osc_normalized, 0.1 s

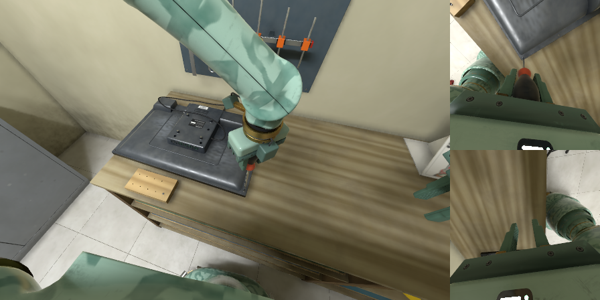R 355 -328 968, -1 1 -100, -100 0 1, 30. L 415 -4 920, 7 2 -100, 61 -79 2, 35. Base. Head 11 53. Camera 183 14 1262, 59 12 -80, 20 -98 0

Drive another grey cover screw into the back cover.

[0.000, 0.000, 0.000, 0.000, 0.000, 0.000, 0.46, 0.000, 0.000, 0.000, 0.000, 0.000, 0.000, 1.00, 0.000, 0.000, 0.000, 0.000, 0.000]
